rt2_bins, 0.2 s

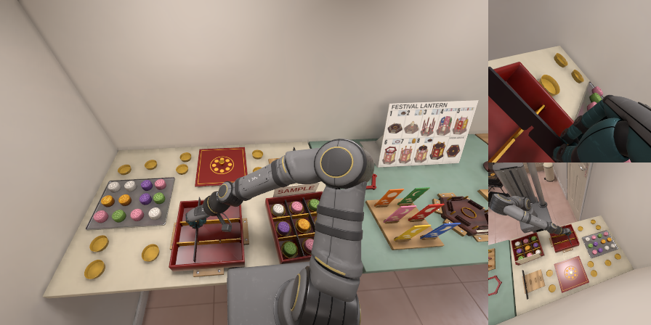R 332 293 75, 2 13 -99, 1 99 13, 0, tips 13 34 104, 17 43 106, 3 44 104. Base. Head -5 48. Camera 19 153 732, 67 -5 -74, -8 -100 0

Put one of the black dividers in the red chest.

0 126 128 128 128 128 128 253 128 128 128 128 128 128 128 128 128 128 128 128 128 128
